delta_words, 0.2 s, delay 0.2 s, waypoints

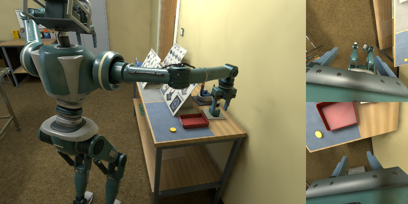R 370 478 788, 0 100 1, 99 0 17, 58. L -432 264 1211, 0 100 0, 94 0 -33, 110. Base. Camera 684, 2 50 87, 100 -3 0

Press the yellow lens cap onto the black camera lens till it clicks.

R left 40 down 20 away 10 ccw 9 L down 1 B500501500
